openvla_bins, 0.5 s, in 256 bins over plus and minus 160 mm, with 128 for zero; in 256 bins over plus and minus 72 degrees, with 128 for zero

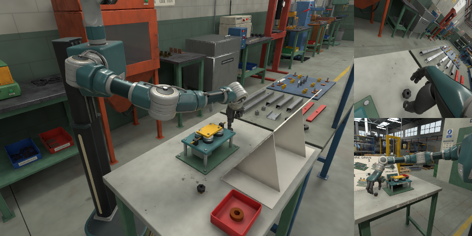R 257 25 1049, 2 88 47, 29 -45 85, 57, tips 15 11 125, 24 83 125, 7 83 125, -10 40 66, -22 39 59. Base. Camera 566, -3 -89 -46

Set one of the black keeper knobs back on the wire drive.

131 140 131 128 128 128 125 128 131 128 128 123 128 128 123 128 128 128 128 128 128 128 128 128 128
